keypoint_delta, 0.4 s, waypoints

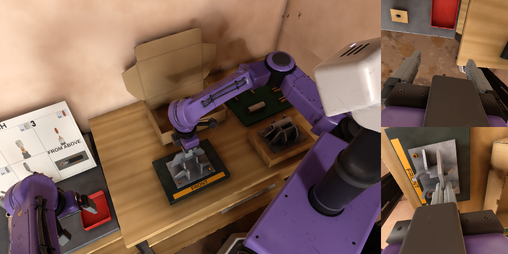R -41 750 472, -1 100 0, -43 -1 90, 6. L -351 696 238, -1 99 14, 92 -5 38, 94. Base. Camera 860, -3 79 61, 100 4 0

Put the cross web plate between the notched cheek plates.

R500520500498500503503500493 L501500500499500502500499500 B500500500
